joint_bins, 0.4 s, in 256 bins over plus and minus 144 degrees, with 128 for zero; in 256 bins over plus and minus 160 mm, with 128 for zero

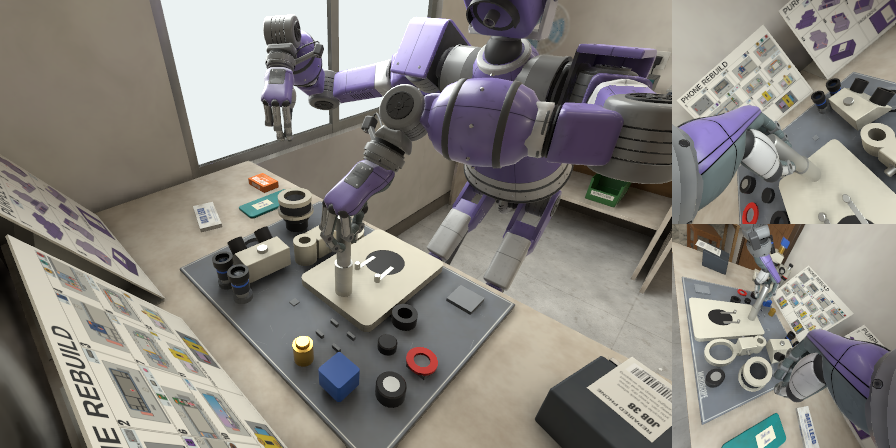R joints 63 67 1 117 91 -92 -7, 446 -310 218, 0 0 -100, 76 65 0, 4, tips 15 37 125, 24 56 125, 6 57 125, -10 40 66. L joints 128 26 -94 103 60 -76 75, 569 5 146, 0 0 -100, -99 12 0, 16, tips 16 -33 124, 23 -65 125, 8 -63 125, -10 -40 62. Torso joints 339. Base. Camera 932 361 514, -58 -60 -55, -72 70 -1

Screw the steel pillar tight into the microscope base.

128 128 128 128 128 128 128 12 128 128 128 128 128 128 128 128 128 128 128 128 128 128 128 128 128 128 127 0 129 126 126 128 130 126 128 128 128 128 127 125 128 128 128 128
